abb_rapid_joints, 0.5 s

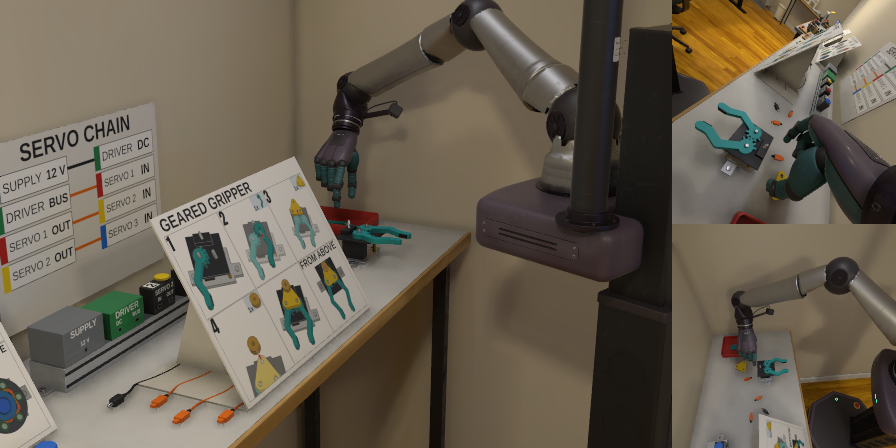R joints 18 68 25 52 8 82 -120, 616 19 117, -4 -2 -100, -43 90 0, 42, tips 15 8 124, 15 85 125, 7 44 74, -10 40 66, -21 39 59. Torso joints 736. Base. Camera -795 1275 650, 72 -63 -30, -66 -75 -1
MoveAbsJ [17.6,68.4,25.2,52.4,7.6,82.1,-120.3], vmax, fine, tool0;
g_MoveTo 41.5;
Set_thumb [14.8,8.1,124.1];
Set_index [14.9,85.4,125.1];
Set_middle [6.6,43.8,73.7];
Set_ring [-9.6,39.8,65.6];
Set_little [-21.4,38.8,59.5];
Set_torso [736.2];
Set_base [0.0,0.0,0.0];

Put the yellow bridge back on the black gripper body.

MoveAbsJ [21.6,59.9,23.4,71.1,22.9,45.3,-92.5], vmax, fine, tool0;
Set_thumb [14.8,7.8,124.1];
Set_index [14.8,85.8,125.6];
Set_middle [6.6,44.0,73.6];
Set_ring [-9.6,39.8,66.3];
Set_little [-20.7,39.3,59.6];
Set_base [0.0,0.1,0.0];
